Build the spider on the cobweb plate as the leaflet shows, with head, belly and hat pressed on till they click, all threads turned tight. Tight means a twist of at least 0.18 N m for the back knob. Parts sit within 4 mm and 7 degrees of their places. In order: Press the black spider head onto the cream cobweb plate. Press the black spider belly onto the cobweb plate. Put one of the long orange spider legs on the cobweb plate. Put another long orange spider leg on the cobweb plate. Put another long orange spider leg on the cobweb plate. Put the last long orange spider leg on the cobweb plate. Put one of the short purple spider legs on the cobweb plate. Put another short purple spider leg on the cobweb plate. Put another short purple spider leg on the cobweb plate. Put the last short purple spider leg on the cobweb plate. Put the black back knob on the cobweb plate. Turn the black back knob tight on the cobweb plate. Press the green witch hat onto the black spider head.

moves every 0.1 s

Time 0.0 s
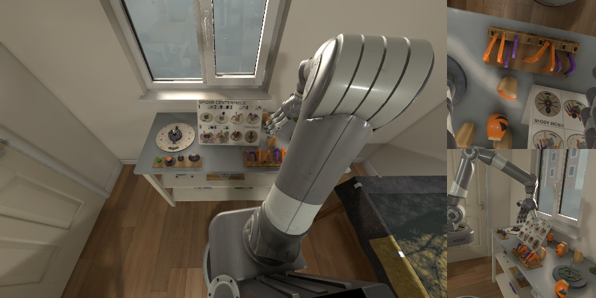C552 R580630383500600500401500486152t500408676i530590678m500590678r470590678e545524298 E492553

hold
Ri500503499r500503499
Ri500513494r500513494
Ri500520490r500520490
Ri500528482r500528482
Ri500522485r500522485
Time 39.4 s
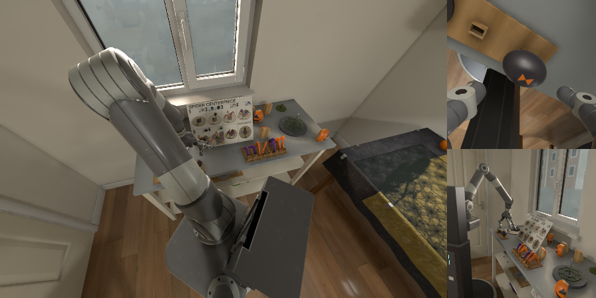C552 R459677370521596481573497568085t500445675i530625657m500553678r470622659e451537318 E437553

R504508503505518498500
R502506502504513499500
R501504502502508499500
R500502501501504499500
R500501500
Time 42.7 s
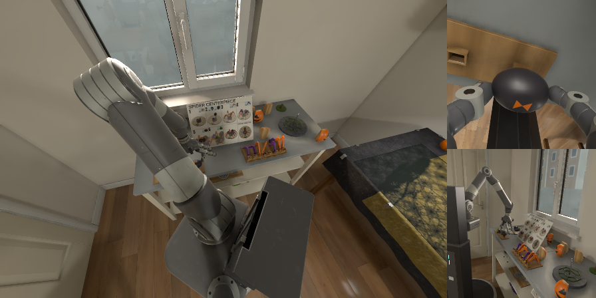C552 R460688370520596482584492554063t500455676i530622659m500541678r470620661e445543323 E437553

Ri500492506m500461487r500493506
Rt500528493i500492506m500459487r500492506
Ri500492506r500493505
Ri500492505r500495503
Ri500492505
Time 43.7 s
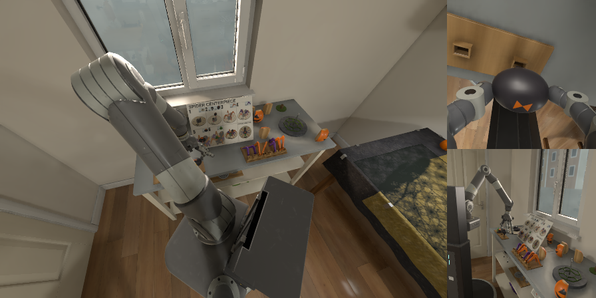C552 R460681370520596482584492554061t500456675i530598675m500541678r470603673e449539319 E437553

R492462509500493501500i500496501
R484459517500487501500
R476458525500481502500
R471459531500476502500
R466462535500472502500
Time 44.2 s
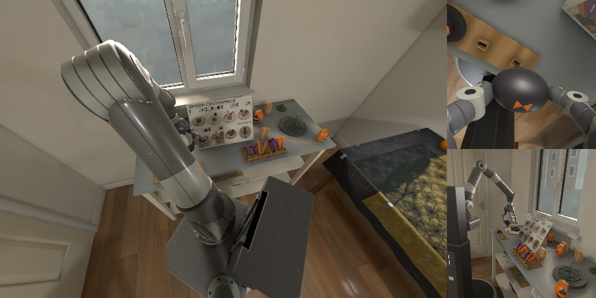C552 R450659381521597489565494576061t500456675i530594676m500541678r470603673e456532312 E437553

R462466539501469502500
R460473540501468501500
R460481540501469501500
R460491538501470500500
R461502538502470500500
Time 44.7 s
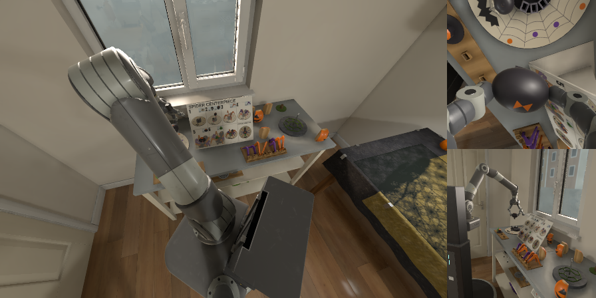C552 R428646403521598503511494599061t500456675i530594676m500541678r470603673e451537318 E437553

R460513538502470500500
R460523537502471499500
R463531534502473498500
R468537529502476499500
R474539523502481499500
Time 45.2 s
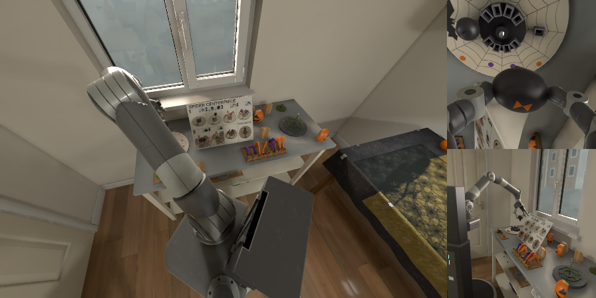C552 R408659422519597515459494591061t500456675i530594676m500541678r470603673e440553332 E437553

R481539517502486500500
R486538512502490500500
R492534507502494500500
R496528504501497501500
R498521501
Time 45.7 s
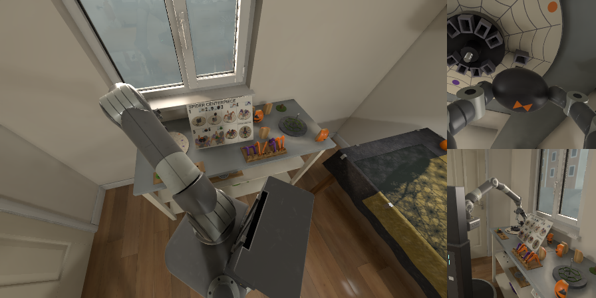C552 R401678428518596520444493583061t500456675i530594676m500541678r470603673e434566339 E437553

R500514500501499501500
R500508499
hold
hold
hold
R500500501
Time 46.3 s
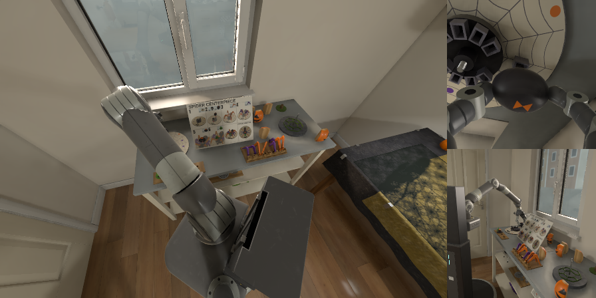C552 R400682428517596521443492582061t500456675i530594676m500541678r470603673e433567340 E437553

R500501501500499499500
R500502501
R499502501500499499500
R500502501
R500502501
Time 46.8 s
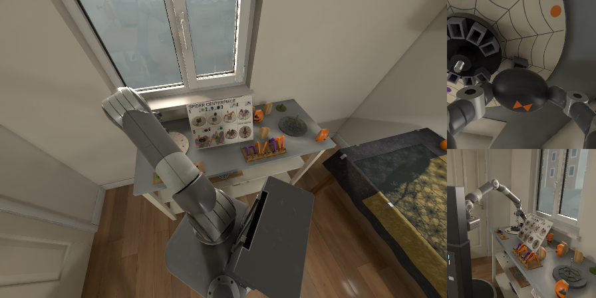C552 R400683429518596521442493581061t500456675i530594676m500541678r470603673e433568340 E437553

R500502500
R500502500
R500503500
R500504500
R500504500
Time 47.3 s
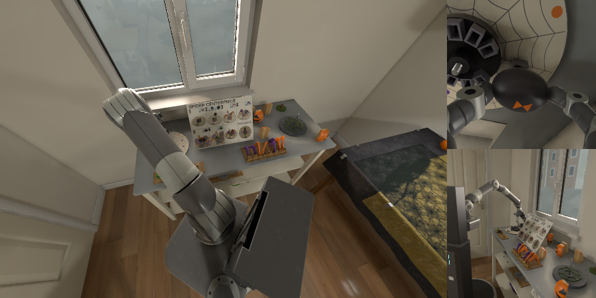C552 R400685429518596521442493581061t500456675i530594676m500541678r470603673e432569341 E437553

R500503500
R500502500
R500502500
hold
hold
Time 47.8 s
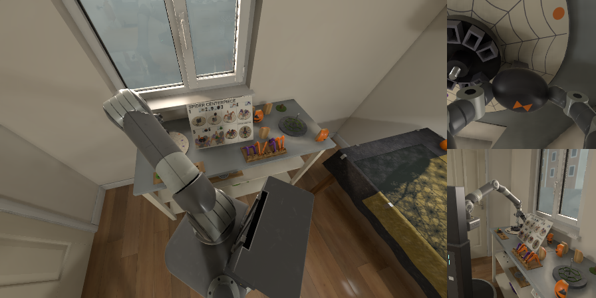C552 R400686429518596521442493581061t500456675i530594676m500541678r470603673e432570341 E437553

hold
R500501500
R500502501
R500504501
R500505501
R500506501
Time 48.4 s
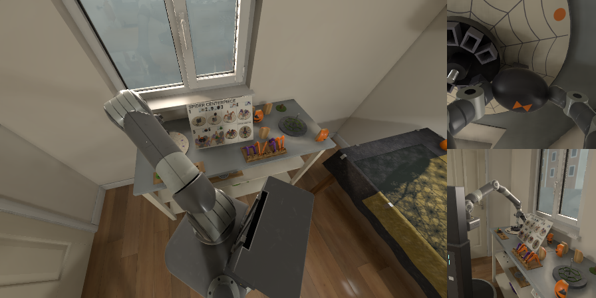C552 R400688429518596521442493581061t500456675i530594676m500541678r470603673e432571342 E437553

R501507501
R501509501
R501511502
R501512502
R501513502
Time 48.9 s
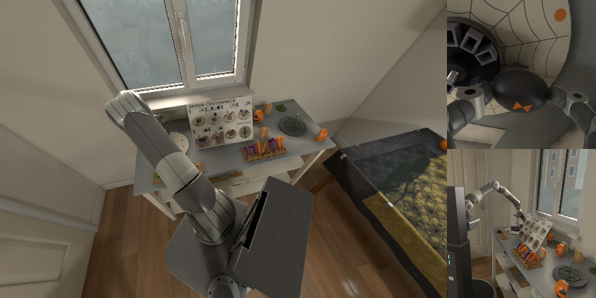C552 R400688430518596521442493581061t500456675i530594676m500541677r470603673e431572343 E437553

R501512502
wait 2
R501509501
R501506501
R501503501
R500500501
R500498501500500500500
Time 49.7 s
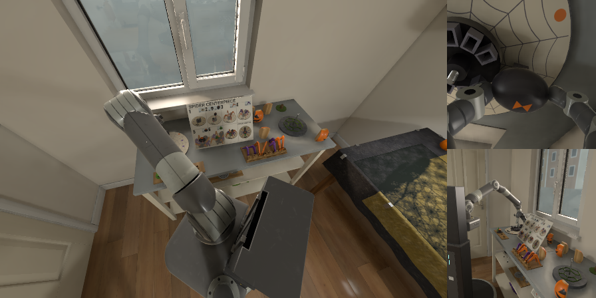C552 R400688429518596521442493581061t500456675i530594676m500541678r470603673e432571342 E437553

R500497501
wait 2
Rt500515498m500479496r500503498
Rt500501500m500499500r500501500
Rt500499500m500501500
Rt500498500m500503500
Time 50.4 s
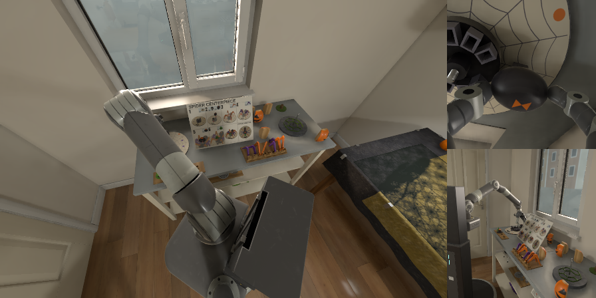C552 R400687429518596521442493581065t500453676i530594676m500542678r470603674e432571341 E437553

Rt500497500m500503500
Rt500494500i500509496m500508500r500506496
R500501499t500493500i500519490m500507500r500513491
Rt500496500i500518490r500516488
Ri500516490r500514489
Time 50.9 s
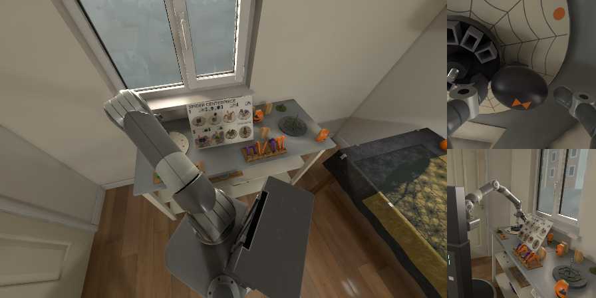C552 R400687429518596521442493581079t500447676i530611667m500550678r470616664e432571341 E437553

Ri500513491r500510492
Ri500510492r500506495
Ri500507494
Rr500501499
Ri500505496r500502498
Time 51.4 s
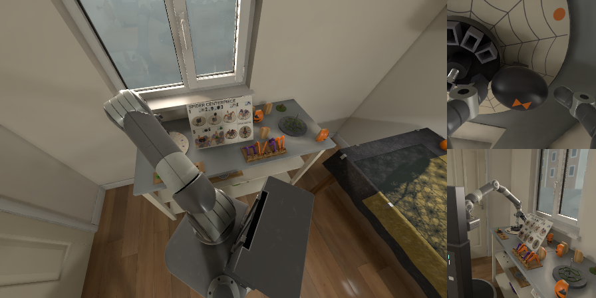C552 R400687429518596521442493581079t500448676i530621661m500550678r470622659e432571341 E437553

hold
R500498500
R500494500i500501499r500503497
R500490500
R500487500
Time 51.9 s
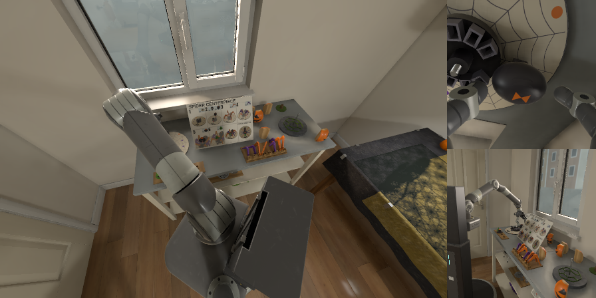C552 R400684429518596521442493581079t500448676i530625657m500550678r470622659e432570341 E437553

R500486500
R500488500
R500490500
R500493500
R500496500
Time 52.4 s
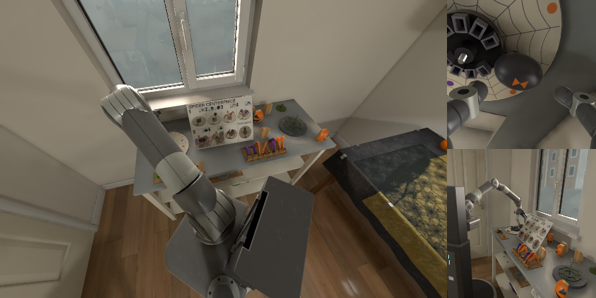C552 R400679429518596521442493581079t500448676i530625657m500550678r470622659e434567340 E437553

hold
hold
hold
R500494500t500505500m500495500r500503498
R501487500
R502477500t500505500m500495500
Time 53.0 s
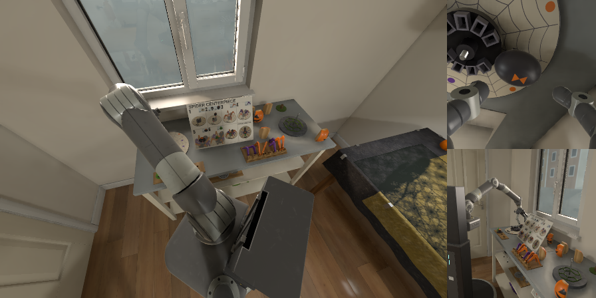C552 R400676429518596521442493581073t500450676i530625657m500547678r470623658e434565339 E437553

R506467501499501500500t500501500m500499500
R515456505499503501500t500507500i500498502m500490499r500498501
R525450509499505501500t500503500i500500499m500498500r500501500
R535449510499507501500t500507499i500498501m500490499r500499502
R542451511498509501500t500501500i500501499m500503500r500502499
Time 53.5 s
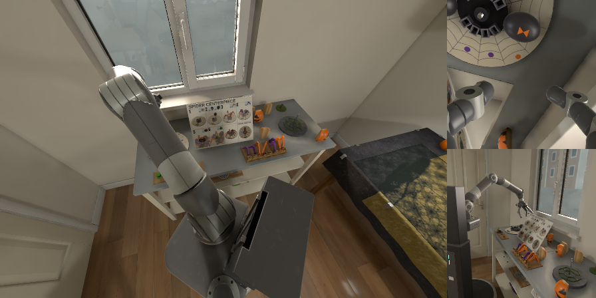C552 R411652432517597519448493585062t500455676i530622660m500540678r470625657e443554336 E437553

R547454512498510501500t500499500i500505496
R551458512498511501500i500505496
R555463510498511502500i500503497
R558468509498512502500
R562475507498513502500i500501499
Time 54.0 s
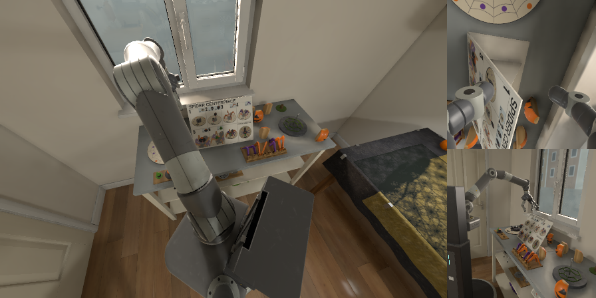C552 R440629438517598513467494594065t500455676i530623659m500543678r470625657e457545336 E437553

R563481505498514502500i500503497
R566486502498514502500
R567489500499514503500
R567493498499515503500
R567496495499515503500
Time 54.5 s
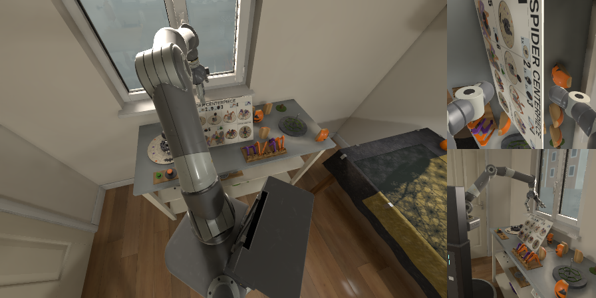C552 R477622439514599506494495600065t500455676i530622659m500543678r470625657e471540337 E437553

R566500492499515503500
R566501489499515503500
R565502486499515503500
R565504484499515503500
R564505481500515503500
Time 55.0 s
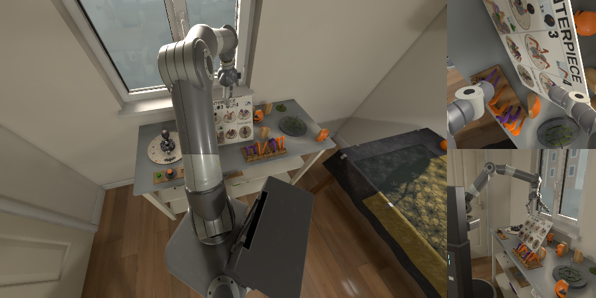C552 R513623432508600501523497597065t500455676i530622659m500543678r470625657e484538337 E437553

R563506479500516503500
R558506478500515503500
R552507478500513503500
R544507480500511502500
R537506482500510502500
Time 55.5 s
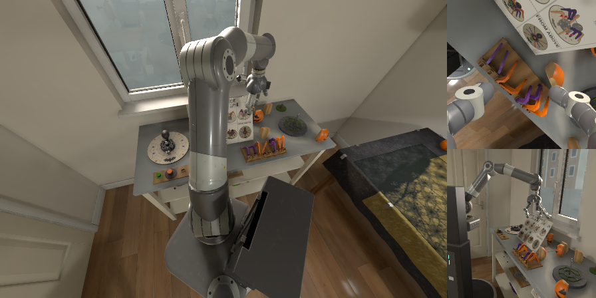C552 R544627421502600500548499587065t500455676i530622659m500543678r470625657e495537337 E437553

R528505485500508501500
R522505488500506501500
R514503491501504500500
R509502495501503500500
hold
